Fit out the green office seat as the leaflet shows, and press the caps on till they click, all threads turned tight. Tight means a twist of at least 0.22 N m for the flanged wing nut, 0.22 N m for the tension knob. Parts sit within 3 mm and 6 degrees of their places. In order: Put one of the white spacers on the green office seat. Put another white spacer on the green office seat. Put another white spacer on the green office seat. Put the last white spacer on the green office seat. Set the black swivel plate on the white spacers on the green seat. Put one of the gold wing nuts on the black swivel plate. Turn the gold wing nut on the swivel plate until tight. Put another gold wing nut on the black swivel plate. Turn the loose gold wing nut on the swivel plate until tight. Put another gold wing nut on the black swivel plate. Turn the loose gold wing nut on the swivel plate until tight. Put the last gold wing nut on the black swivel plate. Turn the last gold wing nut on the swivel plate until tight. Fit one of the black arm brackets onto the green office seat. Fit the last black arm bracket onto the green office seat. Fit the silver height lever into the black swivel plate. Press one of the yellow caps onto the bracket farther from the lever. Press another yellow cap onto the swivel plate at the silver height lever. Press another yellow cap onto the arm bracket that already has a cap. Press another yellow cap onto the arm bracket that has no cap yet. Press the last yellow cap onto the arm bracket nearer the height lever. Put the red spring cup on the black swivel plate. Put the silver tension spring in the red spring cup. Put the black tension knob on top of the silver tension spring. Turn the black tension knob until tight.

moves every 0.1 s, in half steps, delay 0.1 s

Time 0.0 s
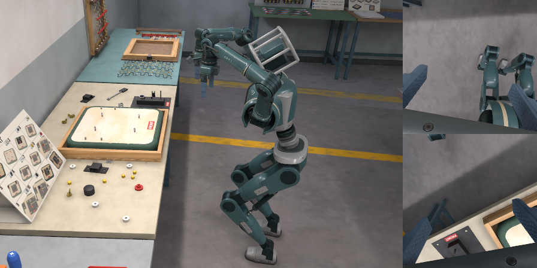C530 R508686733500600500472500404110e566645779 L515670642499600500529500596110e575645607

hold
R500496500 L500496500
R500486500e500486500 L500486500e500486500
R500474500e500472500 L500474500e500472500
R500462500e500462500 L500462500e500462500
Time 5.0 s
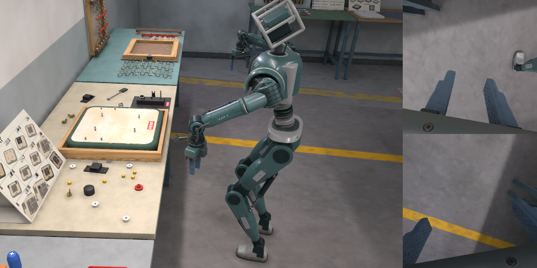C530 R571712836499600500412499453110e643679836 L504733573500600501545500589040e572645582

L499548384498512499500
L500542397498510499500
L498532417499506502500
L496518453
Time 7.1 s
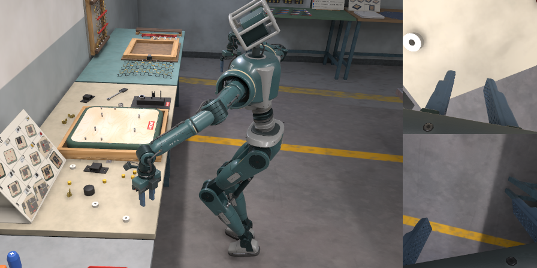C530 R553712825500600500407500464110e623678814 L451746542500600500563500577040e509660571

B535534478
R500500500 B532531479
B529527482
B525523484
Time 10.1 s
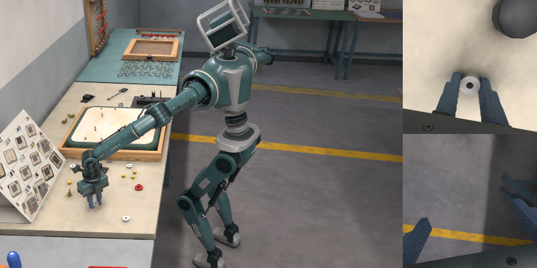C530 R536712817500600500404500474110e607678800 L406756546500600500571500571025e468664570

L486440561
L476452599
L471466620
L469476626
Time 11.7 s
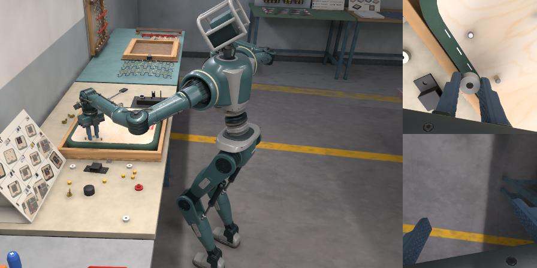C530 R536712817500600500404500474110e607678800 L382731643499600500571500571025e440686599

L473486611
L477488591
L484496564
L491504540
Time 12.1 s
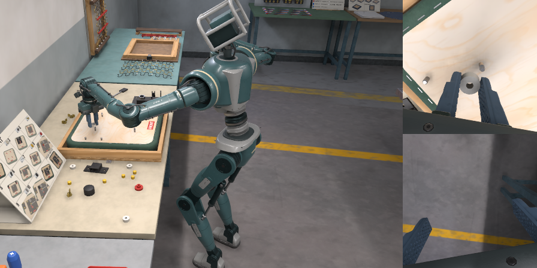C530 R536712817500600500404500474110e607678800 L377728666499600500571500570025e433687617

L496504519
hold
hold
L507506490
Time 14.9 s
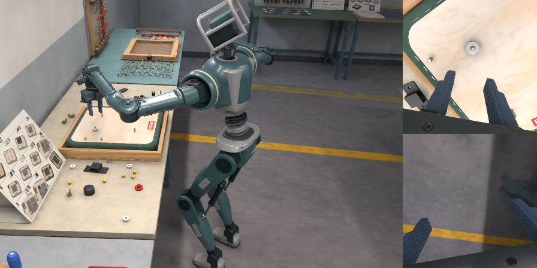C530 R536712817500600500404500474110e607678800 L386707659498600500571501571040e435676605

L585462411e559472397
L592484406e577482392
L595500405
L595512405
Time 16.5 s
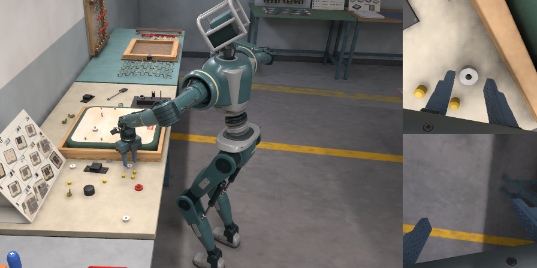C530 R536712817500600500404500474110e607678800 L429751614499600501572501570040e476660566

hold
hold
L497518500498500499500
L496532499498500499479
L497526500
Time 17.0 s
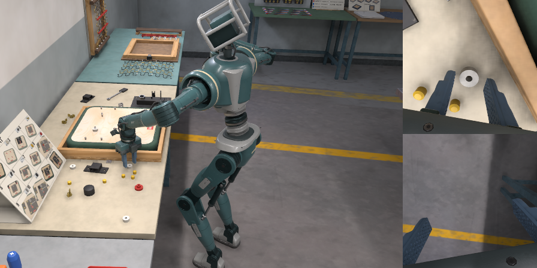C530 R536712817500600500404500474110e607678800 L428753615499600500572501570040e475661567

hold
hold
L500500500
hold
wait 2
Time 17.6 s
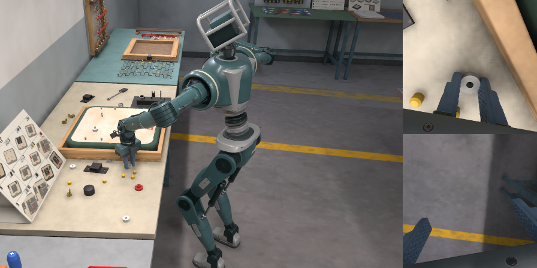C530 R536712817500600500404500474110e607678800 L428756614499600500572501570023e473662567

L500472507
L499442512
L499410519
L498390523
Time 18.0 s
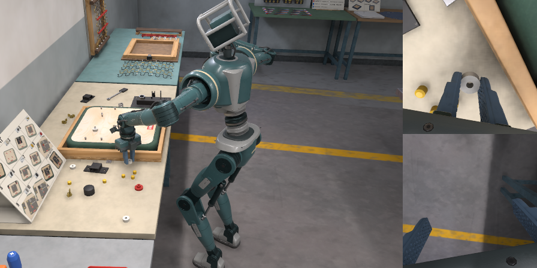C530 R536712817500600500404500474110e607678800 L428747616499600500571501570023e475660567

L497380525e517502493
L497378528
L497378528
L499378529
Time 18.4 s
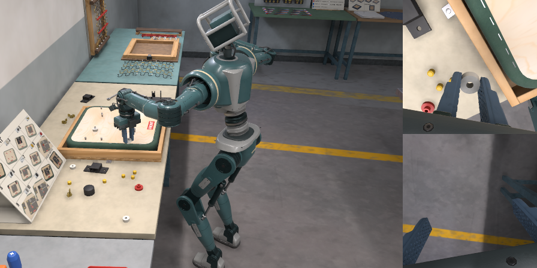C530 R536712817500600500404500474110e607678800 L428721622498600500571501570023e479660565

L498380538
L495390548
L494418557
L494444564
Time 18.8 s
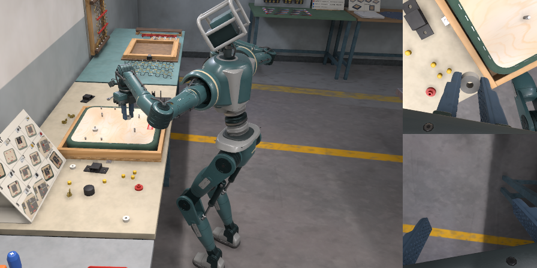C530 R536712817500600500404500474110e607678800 L427697630498600500571501570023e470664569

Re499500502 L496460571e417518558
L494484591e416512570
L492512607500502500500e417510578
L493552603e438514566
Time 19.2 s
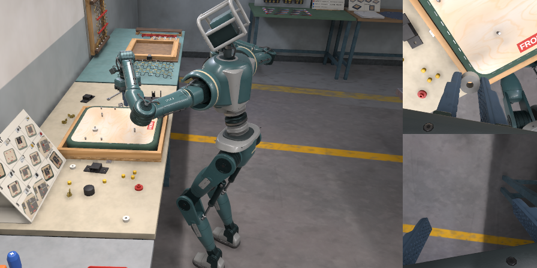C530 R536712817500600500404500474110e607678800 L426690648499600500571501570023e452668581

L496582585e460524553
L498604562
L497616542
L497608528
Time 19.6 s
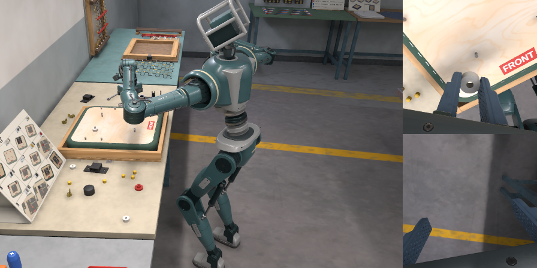C530 R536712817500600500404500474110e607678800 L425712665499600499572501570023e441675594

L500592520
L500568514
L500546510500498500500
L499524504
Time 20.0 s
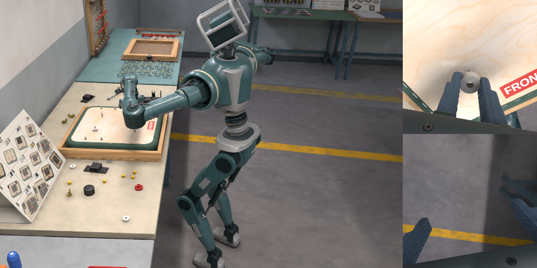C530 R536712817500600500404500474110e607678800 L425727669499600500571501570023e441680596

hold
hold
L500500500
L503500500
L509506491
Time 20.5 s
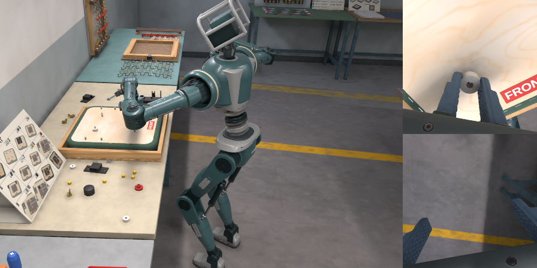C530 R536712817500600500404500474110e607678800 L425728669499600500571501570023e441681596

L514512483
L513516485
L505516493
L500518500
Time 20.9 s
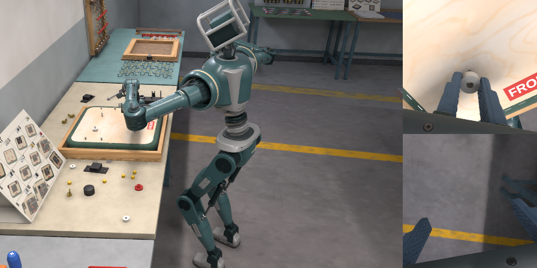C530 R536712817500600500404500474110e607678800 L427731667499600500571501570023e443681593

L500520500
L500522500
L498522499
L500520500
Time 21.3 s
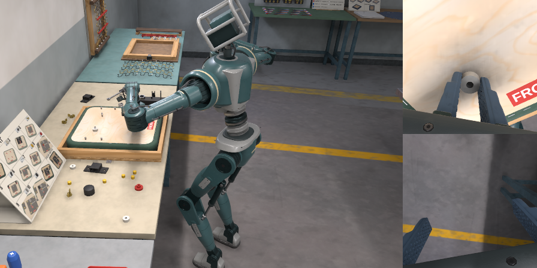C530 R536712817500600500404500474110e607678800 L427735667499600500571501570023e443682593

L500514500
hold
L500502500
hold
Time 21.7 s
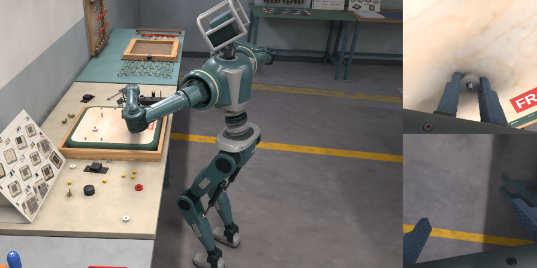C530 R536712817500600500404500474110e607678800 L427738667499600500571501570023e443683593

hold
L500502500500500500512
hold
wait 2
L500486500
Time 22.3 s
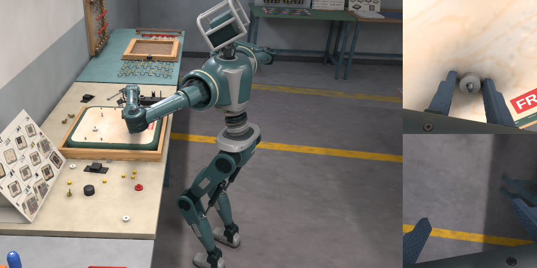C530 R536712817500600500404500474110e607678800 L427738667499600500571501570035e443683593

L500460500
L502444484500500500504
L505452452
L508472417
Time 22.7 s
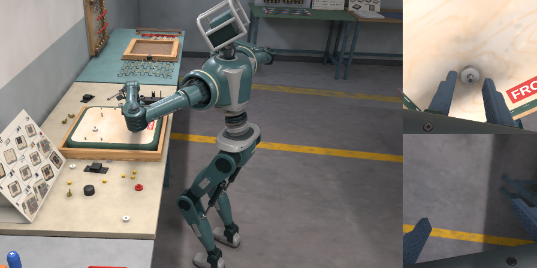C530 R536712817500600500404500474110e607678800 L427729664499600500571501570039e446679589

L510488389
L512494376
L513498374
L512498376e614436436
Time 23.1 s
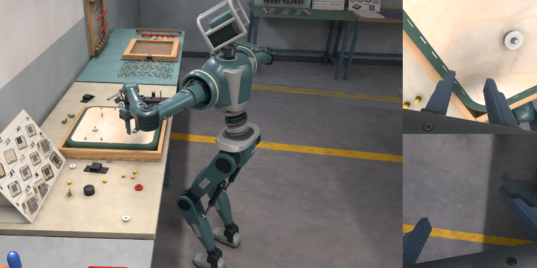C530 R536712817500600500404500474110e607678800 L429727643499600500571501570039e460670574

L511498375500500500500e615444452
L511498375e610454466
L511500375500500500500e597456481
L511500375e589462489
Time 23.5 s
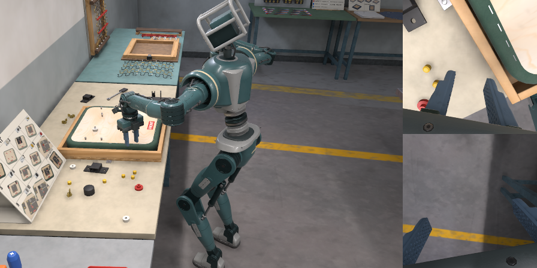C530 R536712817500600500404500474110e607678800 L432727616499600500571501570039e484657564

L510500372e577470496
L511498375e567478499
L511498375e556486501
L511498375
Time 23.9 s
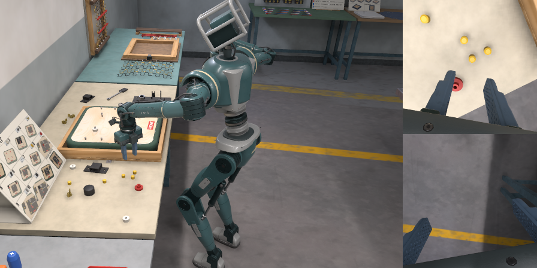C530 R536712817500600500404500474110e607678800 L434727589500600500571500570039e502650562

L512500373
L512500373
L510500372
L511508375499500502500
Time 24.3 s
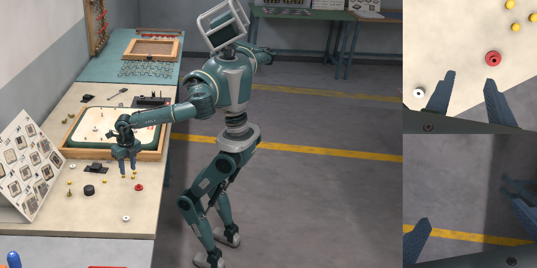C530 R536712817500600500404500474110e607678800 L437727562500600501571499570039e509650563

L511522378
L509546391
L507576414
L505594442
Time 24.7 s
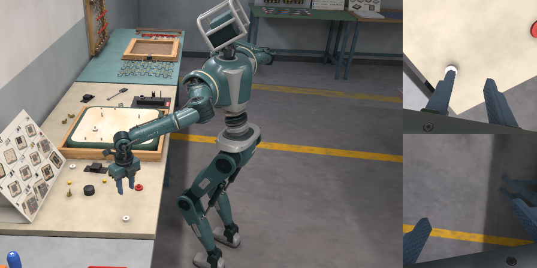C530 R536712817500600500404500474110e607678800 L439732536500600501571499570039e507654562

L503594465
L500572483
L499536494
hold
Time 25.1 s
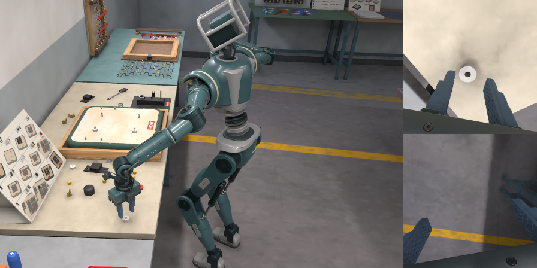C530 R536712817500600500404500474110e607678800 L440750527500600501572499570039e499662561

hold
hold
L498518499
L498532499498500499479
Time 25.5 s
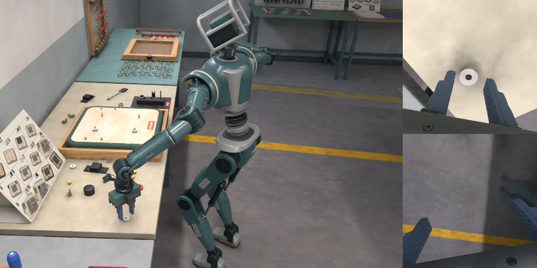C530 R536712817500600500404500474110e607678800 L440751527500600500572500570039e499663561

L497526500
hold
hold
hold
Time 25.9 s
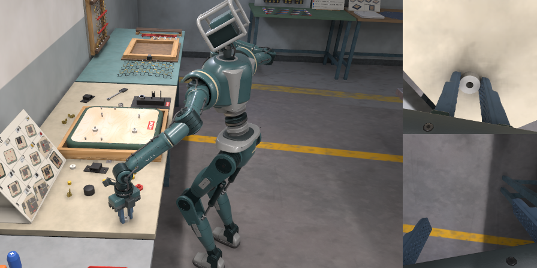C530 R536712817500600500404500474110e607678800 L440756527500600500572500570025e497665561

hold
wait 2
L498470506
L497438518
L498414540
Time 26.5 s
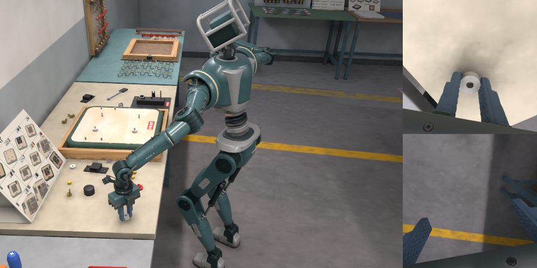C530 R536712817500600500404500474110e607678800 L439752528500600500572500570025e498664561

L495410565
L492430595e538464505
L490458618
L489480632
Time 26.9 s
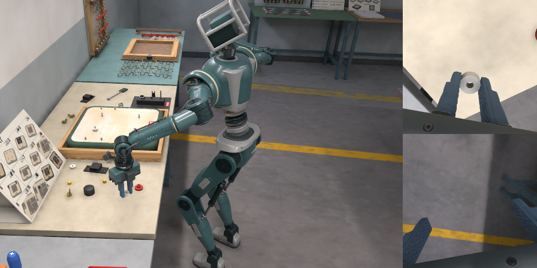C530 R536712817500600500404500474110e607678800 L438735544500600499572501570025e506654561

L490490635
L490494635
L490496635e477504498
L490496635
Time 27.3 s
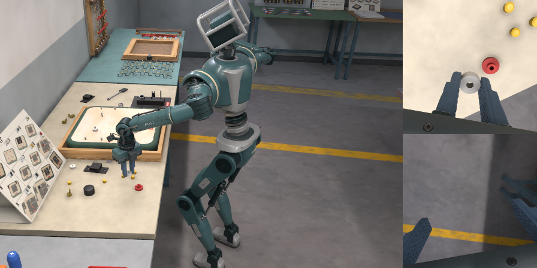C530 R536712817500600500404500474110e607678800 L436733572500600499571501570025e506650562

L488496634
L491496633
L491496633
L489496632e415540508
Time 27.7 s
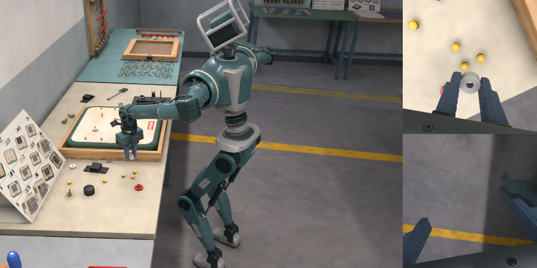C530 R536712817500600500404500474110e607678800 L433731601499600499571501570025e496652562

L489496632
L489494632
L490496631
L490496631
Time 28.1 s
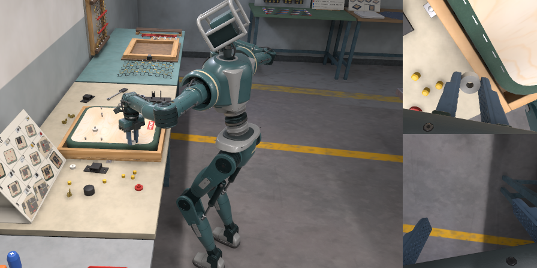C530 R536712817500600500404500474110e607678800 L431730630499600499571501570025e475662566

L489494630
L488494631
L488496631e401544604
L488496634e411536618
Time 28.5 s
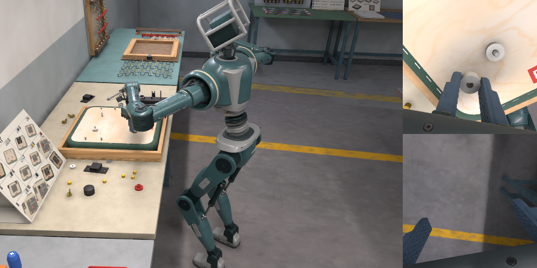C530 R536712817500600500404500474110e607678800 L429729658499600500571501570025e451675582

L488494634
L491494633
L490496628
L490496618502502501500
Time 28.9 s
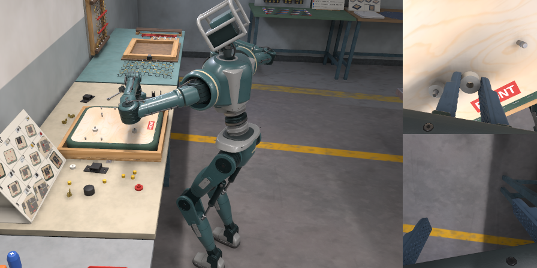C530 R536712817500600500404500474110e607678800 L426727687499600499571501570025e434682609

L492500597
L495504570
L496506544
L498506520
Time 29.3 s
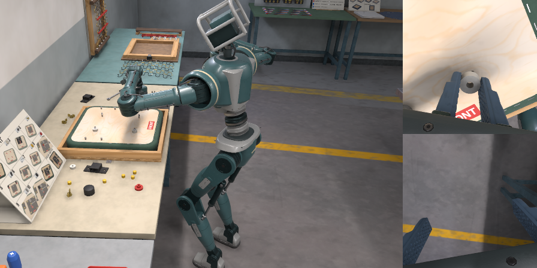C530 R536712817500600500404500474110e607678800 L425728707498600500571501570025e429684632

hold
hold
hold
L509506487
L518512478
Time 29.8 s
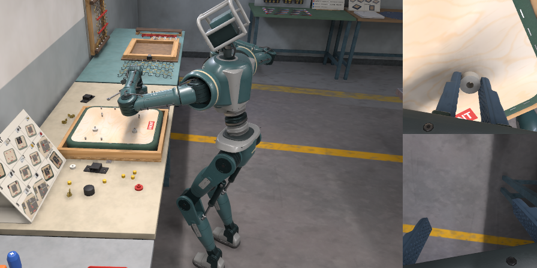C530 R536712817500600500404500474110e607678800 L425728707498600500571501570025e429685632

L514516483
L505516493
L500520500
L500522500
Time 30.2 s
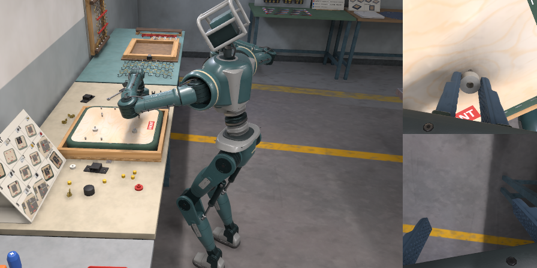C530 R536712817500600500404500474110e607678800 L427731704498600500572501570025e430686629

L500524500e500500500
L498522499e501502498
L498516499
L500512500
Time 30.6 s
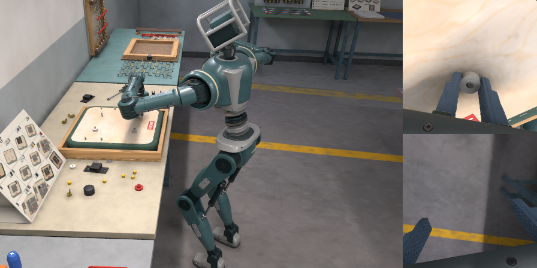C530 R536712817500600500404500474110e607678800 L427736705498600500572501570025e430687629

L500508500
hold
hold
L500502500500500500510
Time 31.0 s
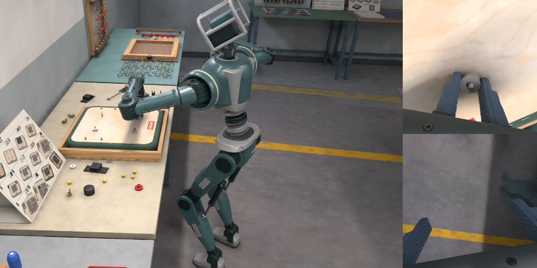C530 R536712817500600500404500474110e607678800 L427737705498600500572501570025e430688629

hold
hold
hold
L500484500
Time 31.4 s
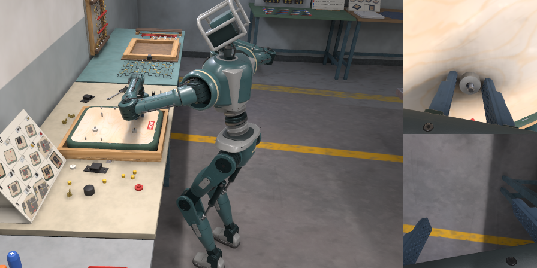C530 R536712817500600500404500474110e607678800 L427738705498600500572501570035e430688629

L500456500
L497438483500500500505
L494438454
L491454420
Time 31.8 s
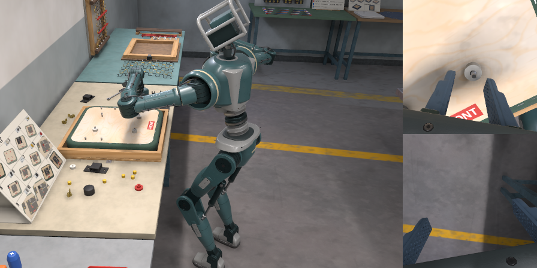C530 R536712817500600500404500474110e607678800 L427728702498600500571501570040e430685628

L487474390
L486492375
L486498372
L486500372
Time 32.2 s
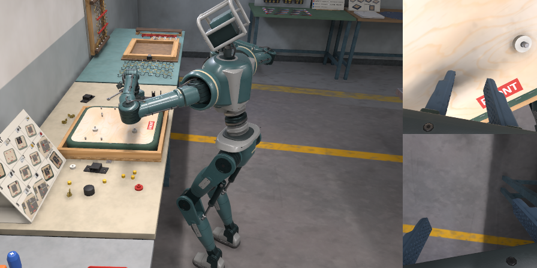C530 R536712817500600500404500474110e607678800 L424724675498600501572501570040e438680601

L485498369
L485498369
L486500372
L486500372
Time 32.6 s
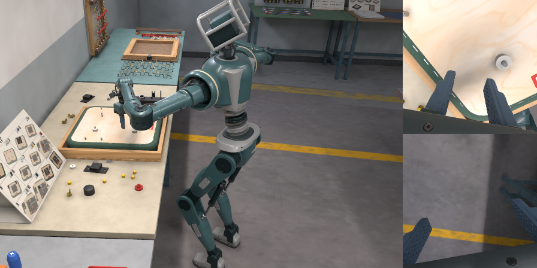C530 R536712817500600500404500474110e607678800 L421723650498600500572501570040e450674583

L484500371
L484498371500498500500e583462449
L484498371
L484500371
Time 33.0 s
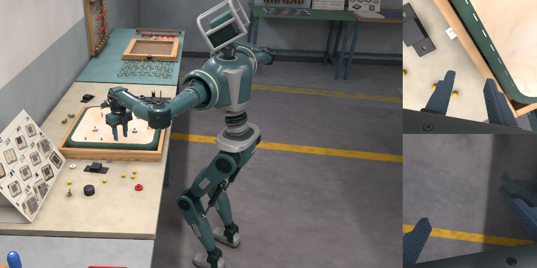C530 R536712817500600500404500474110e607678800 L417723619499600501571500570040e473663567

L485500369
L484502371
L484504371
L486520375e525498493
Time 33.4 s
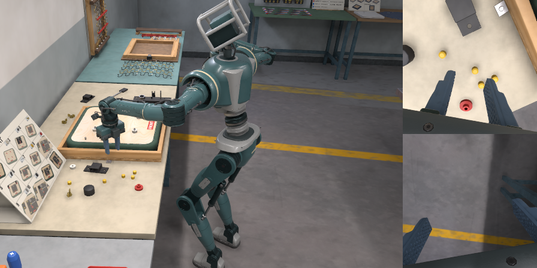C530 R536712817500600500404500474110e607678800 L414724590500600500571500570040e484658564

L486544385
L489566411
L494580447
L496566478
